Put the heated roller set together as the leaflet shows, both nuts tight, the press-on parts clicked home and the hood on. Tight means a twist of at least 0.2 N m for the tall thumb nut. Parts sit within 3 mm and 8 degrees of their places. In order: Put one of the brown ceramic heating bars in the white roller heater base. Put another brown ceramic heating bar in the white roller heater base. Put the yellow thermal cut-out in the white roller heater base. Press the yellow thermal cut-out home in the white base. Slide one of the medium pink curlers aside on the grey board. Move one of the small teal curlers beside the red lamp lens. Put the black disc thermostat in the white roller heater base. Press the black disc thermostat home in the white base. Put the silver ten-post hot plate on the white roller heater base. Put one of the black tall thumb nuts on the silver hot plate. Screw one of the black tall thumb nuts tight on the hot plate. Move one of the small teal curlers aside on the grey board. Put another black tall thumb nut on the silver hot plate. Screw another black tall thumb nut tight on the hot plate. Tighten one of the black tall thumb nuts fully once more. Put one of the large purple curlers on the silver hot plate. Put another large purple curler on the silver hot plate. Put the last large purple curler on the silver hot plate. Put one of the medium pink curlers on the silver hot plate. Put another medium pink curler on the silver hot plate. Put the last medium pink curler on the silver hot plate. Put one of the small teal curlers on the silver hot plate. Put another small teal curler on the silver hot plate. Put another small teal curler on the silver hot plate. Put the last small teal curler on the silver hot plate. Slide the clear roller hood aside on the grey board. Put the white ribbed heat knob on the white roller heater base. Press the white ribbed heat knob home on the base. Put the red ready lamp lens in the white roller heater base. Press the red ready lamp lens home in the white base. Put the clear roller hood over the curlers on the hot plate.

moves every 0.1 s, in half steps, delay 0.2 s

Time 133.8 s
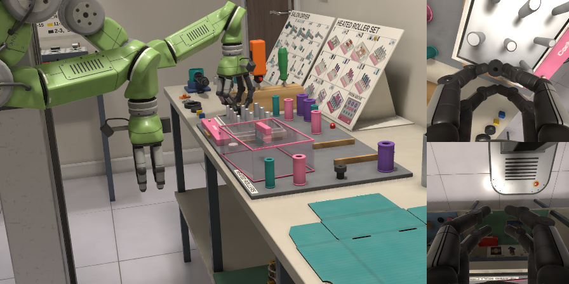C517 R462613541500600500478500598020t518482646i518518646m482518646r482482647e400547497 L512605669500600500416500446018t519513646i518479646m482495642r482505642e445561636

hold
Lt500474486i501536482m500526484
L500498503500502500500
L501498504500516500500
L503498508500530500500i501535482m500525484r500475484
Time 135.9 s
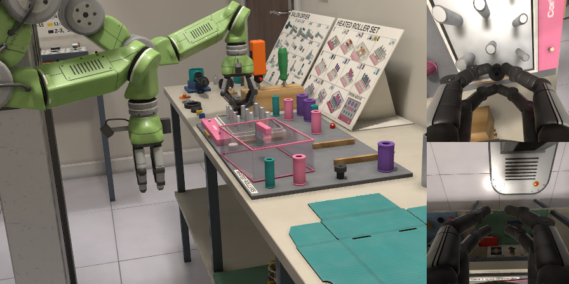C517 R462613541500600501478499598020t518482646i518518646m482518646r482482647e400547497 L514605668500600499400500503013t520511645i518483645m482495642r482505642e446559637

L500502503500500500500t498481490i503524489r500481489
Li504524489
Lt498480490i504524489
Lt498481490i504524489
L500500500500500500500i504524489
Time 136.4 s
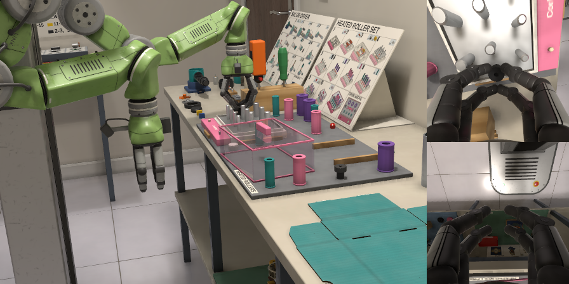C517 R462613541500600500478500598020t518482646i518518646m482518646r482482647e400547497 L514606668500600498400500503012t520511645i518483645m482495642r482505643e446559637

Li504524489
Lm500518489
Lr500482489
L500500500500500500500m500517489
Lr500483489
Lm500516489r500484489
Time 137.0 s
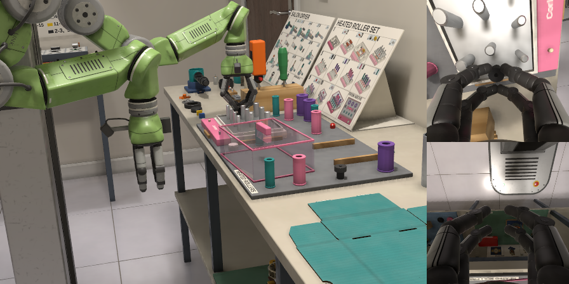C517 R462613541500600500478500598020t518482646i518518646m482518646r482482647e400547497 L514606667501600498400501503011t519511645i518483645m482495642r482505643e446559637

Lm500516490
Lm500515490r500485490
L501500504t499489495i500513495m500506495r500494495
L502498513501502502500t500499500i500501500m500496500r500504500
L503488515504502502500t500501500i500499500m500494501r500506501
L504472512t500501499i500499499m500494501r500506501
L507456493i500500499m500497501r500503501
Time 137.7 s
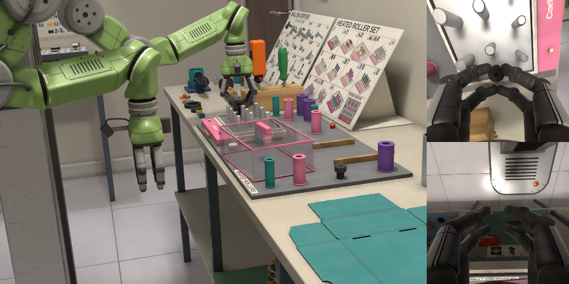C517 R462613541500600500478500598020t518482646i518518646m482518646r482482647e400547497 L514605668500600497400501503015t519513646i518482646m482492641r482507641e447558637

L509450454t499503499i500497500m500496501r500505501
L513452422t499507501i500494501m500492503r500509503
Re500502500 L516470400t500507502i500495502m500491504r500510504e498480477
L518486388t500505501i500498501m500492503e500486476
L518492388i500501501m500495502r500504502e504494478
